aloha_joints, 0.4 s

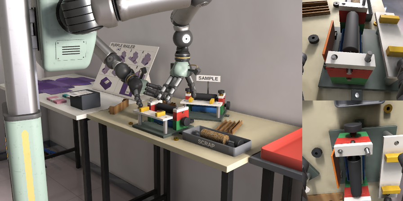R joints 103 21 -111 104 -71 8 -26, 486 -70 142, -2 1 -100, -95 -32 1, 126, tips 0 -75 145, 23 102 129, 0 74 147, -23 102 129. L joints 69 66 -115 122 1 5 143, 429 82 97, 28 -84 -46, -95 -32 0, 126, tips 0 76 145, 23 -102 129, 0 -74 147, -23 -103 129. Torso joints 739. Base. Camera -175 -1300 485, 38 89 -25, 92 -40 -1
[1.204, 1.160, -2.006, 2.125, 0.012, 0.091, 2.497, 1.00, 0.000, 0.076, 0.145, 0.023, -0.102, 0.129, 0.000, -0.074, 0.147, -0.023, -0.103, 0.129, 1.798, 0.360, -1.938, 1.824, -1.235, 0.148, -0.453, 1.00, 0.000, -0.075, 0.145, 0.023, 0.102, 0.129, 0.000, 0.074, 0.147, -0.023, 0.102, 0.129, 0.739, 0.000, 0.000, 0.000]

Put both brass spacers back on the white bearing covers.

[1.011, 1.185, -1.767, 2.127, -0.082, 0.086, 2.465, 1.00, 0.000, 0.076, 0.145, 0.023, -0.102, 0.129, 0.000, -0.074, 0.146, -0.023, -0.103, 0.128, 1.798, 0.360, -1.938, 1.824, -1.235, 0.148, -0.453, 1.00, 0.000, -0.076, 0.145, 0.023, 0.102, 0.130, 0.000, 0.074, 0.147, -0.023, 0.102, 0.130, 0.739, 0.000, 0.000, 0.000]
